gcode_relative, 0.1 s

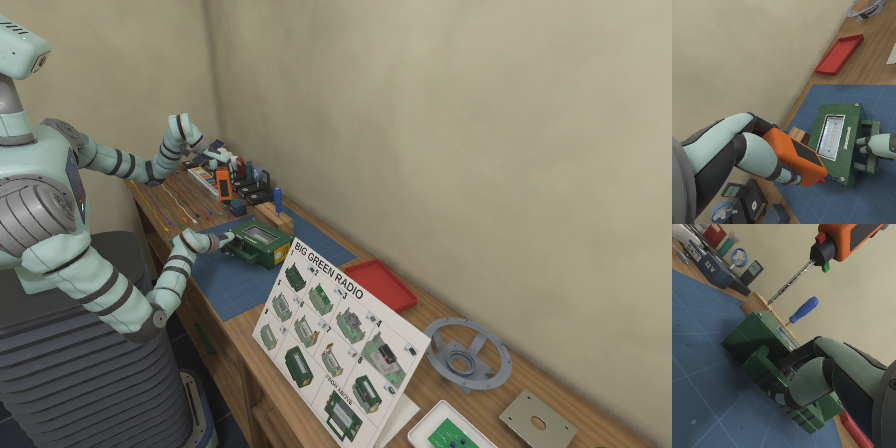R 436 51 46, 39 14 -91, 85 33 42, 15, tips 12 25 104, 17 52 105, 3 53 105. L 450 143 275, -1 -1 -100, -98 22 0, 36, tips 6 -17 107, 21 -65 109, 1 -67 111. Base. Camera 207 -927 738, 47 72 -51, 85 -53 4

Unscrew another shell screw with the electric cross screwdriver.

T1 G91 G1 X0.0 Y0.0 Z0.0 A0.0 B0.0 C0.0 S0.2
T1 M100 (thumb) -0.2 2.0 -1.0
T1 M100 (index) -0.3 -2.0 -0.1
T1 M100 (middle) -0.2 -1.8 -0.1
T2 G91 G1 X0.7 Y-1.0 Z-1.1 A0.0 B0.0 C0.0 S21.8
